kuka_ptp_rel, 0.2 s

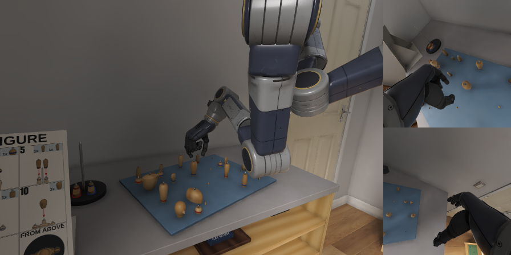R joints -61 67 51 102 -55 -97 -19, 507 -64 369, 0 0 -100, 100 0 0, 96, tips 15 -12 123, 21 106 124, 4 106 125, -13 107 122, -28 104 102. L joints -30 25 28 86 -44 -103 84, 483 238 120, 7 -11 -99, 1 -99 11, 17, tips 15 -24 124, 16 -70 125, 6 -43 74, -10 -40 66, -21 -39 60. Torso joints 733. Base. Camera -250 414 394, 95 -20 -22, -19 -98 4

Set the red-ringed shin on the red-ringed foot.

R: PTP_REL {A1 0.04, A2 0.10, A3 -0.07, A4 -0.02, A5 -0.07, A6 -0.07, A7 -0.03}
L: PTP_REL {A1 -4.87, A2 1.97, A3 -0.20, A4 -1.86, A5 -0.40, A6 -1.02, A7 -1.02}
L: GRIP(19.3)
